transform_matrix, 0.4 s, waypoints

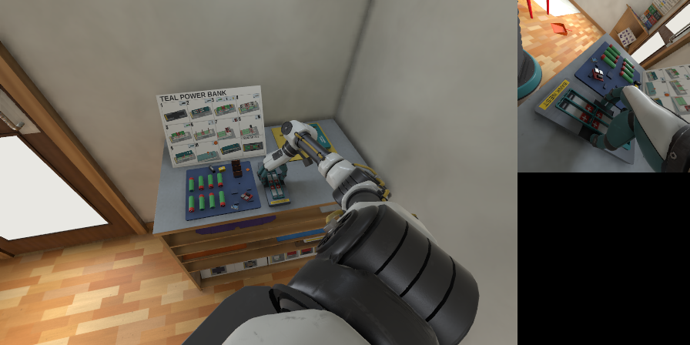R 401 -506 850, 1 -1 -100, 55 83 0, 62, tips 15 9 124, 24 88 125, 6 84 125, -10 40 64, -21 39 58. Base. Head -46 48. Camera 48 -63 1523, 46 -48 -75, -71 -70 0
matrix: -0.832 0.555 0.010 0.401 0.554 0.832 -0.010 -0.506 -0.014 -0.003 -1.000 0.850; gripper: 0.062; thumb: 0.015 0.009 0.124; index: 0.024 0.088 0.125; middle: 0.006 0.084 0.125; ring: -0.010 0.040 0.064; little: -0.021 0.039 0.058
base: 0.000 0.000 0.000
head: -0.795 0.837

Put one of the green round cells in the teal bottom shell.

matrix: -0.718 0.696 -0.022 0.417 0.695 0.718 0.025 -0.473 0.033 0.002 -0.999 0.875; gripper: 0.060; index: 0.024 0.084 0.126; middle: 0.006 0.085 0.125; ring: -0.010 0.040 0.066; little: -0.021 0.039 0.059
